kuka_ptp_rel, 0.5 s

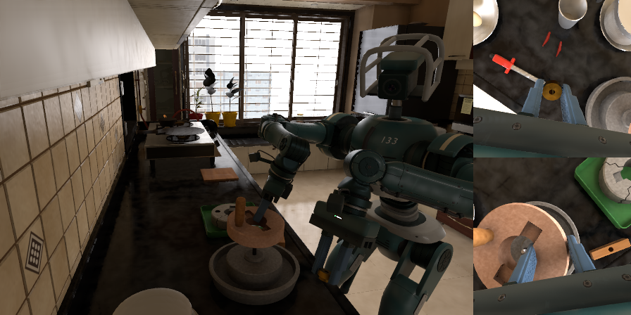R joints 100 3 -93 74 -102 100 110, 535 -4 161, 30 -27 -91, -66 -75 1, 46. L joints 91 51 -76 89 -106 89 46, 581 304 185, 38 6 -92, 17 -99 1, 27. Torso joints 346. Base. Camera 967 672 552, -45 -85 -28, -89 46 1

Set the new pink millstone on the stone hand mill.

R: PTP_REL {A1 -5.52, A2 2.26, A3 -1.56, A4 2.70, A5 -3.97, A6 -7.90, A7 1.44}
R: GRIP(37.3)
L: PTP_REL {A1 0.02, A2 0.02, A3 0.01, A4 0.06, A5 0.00, A6 0.02, A7 0.03}
L: GRIP(0.0)
